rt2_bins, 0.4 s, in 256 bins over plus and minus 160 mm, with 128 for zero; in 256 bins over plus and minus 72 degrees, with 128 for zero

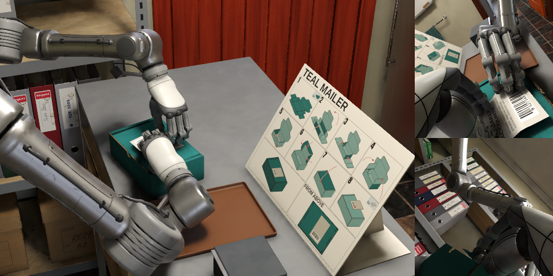R 561 -79 955, 39 83 -40, -13 47 87, 0, tips 17 43 134, 25 56 136, 6 55 135, -11 53 131. L 632 -66 948, 0 0 -100, 6 100 0, 26, tips 15 -30 134, 25 -72 135, 7 -71 135, -12 -73 131. Base. Camera -217 -1164 1864, 56 62 -55, 74 -67 0

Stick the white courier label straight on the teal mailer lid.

0 128 128 128 128 128 128 255 128 128 128 128 127 127 128 128 128 128 128 128 122 129 129 128 128 128 192 128 128 128 128 128 128 128 128 127 128 128 128 128 128 128
